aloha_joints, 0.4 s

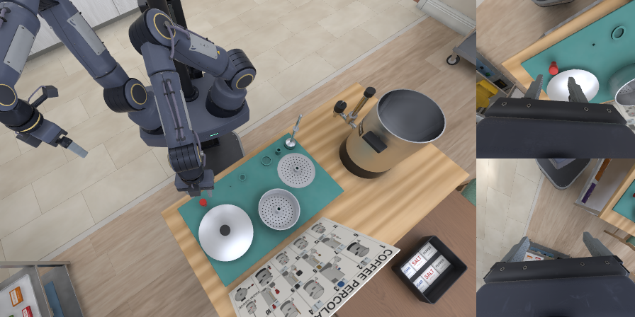R joints 23 -20 5 109 -17 84 22, 251 -361 293, 0 0 -100, 64 77 0, 110. L joints 103 -63 115 98 43 53 -12, 442 -36 113, 16 -3 -99, 21 98 1, 50. Torso joints 541. Base. Camera 680 55 872, -40 8 -91, 27 96 -3
[1.795, -1.096, 2.010, 1.716, 0.749, 0.926, -0.207, 0.46, 0.403, -0.355, 0.092, 1.909, -0.301, 1.475, 0.392, 1.00, 0.541, 0.000, 0.000, 0.000]

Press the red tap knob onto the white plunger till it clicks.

[1.837, -1.143, 2.057, 1.692, 0.792, 0.884, -0.212, 0.46, 0.403, -0.355, 0.092, 1.909, -0.300, 1.475, 0.392, 1.00, 0.541, 0.000, 0.000, 0.000]
